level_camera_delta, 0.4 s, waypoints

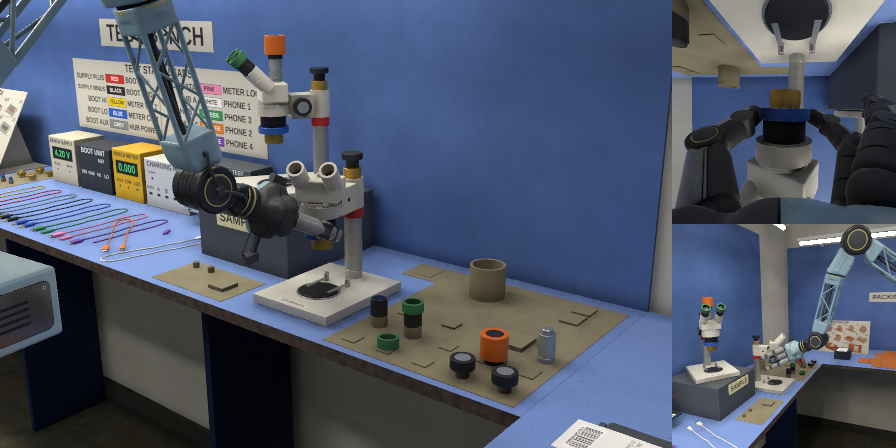R -39 447 1458, 67 45 59, -65 -2 76, 58, tips 0 -41 176, 30 106 171, 0 40 178, -30 107 170. Base. Camera 599, 0 29 96, 100 2 0

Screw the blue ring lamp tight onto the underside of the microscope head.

R501501497500458500485t500510498i500492505m500482496r500492505 B500500500
